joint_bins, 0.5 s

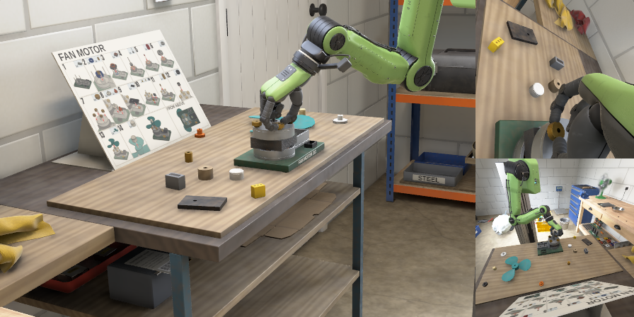R joints -10 17 129 -83 6, 409 -256 99, -1 -22 -98, 100 -4 0, 4, tips 10 34 106, 25 61 108, 7 44 72, -10 40 64. Torso joints 790. Base. Camera 1161 1063 491, -42 -86 -29, -89 45 -4

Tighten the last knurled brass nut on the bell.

128 128 128 128 128 10 131 122 130 125 134 130 128 128 128 128 128 128 128 128 128 128
